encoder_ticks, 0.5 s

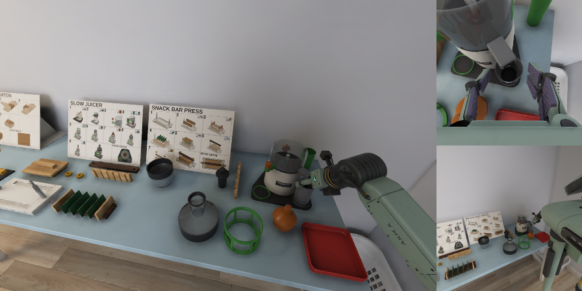R joints 71 78 -75 115 -105 75 17, 781 -59 121, 52 24 -82, 42 -91 1, 71. Torso joints 618. Base. Camera 235 39 605, 73 36 -58, 45 -90 0
2851,2936,1193,3360,848,2899,2241,71,618,0,0,2048

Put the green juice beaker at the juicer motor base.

2784,3008,1251,3225,884,2919,2251,82,618,0,0,2048
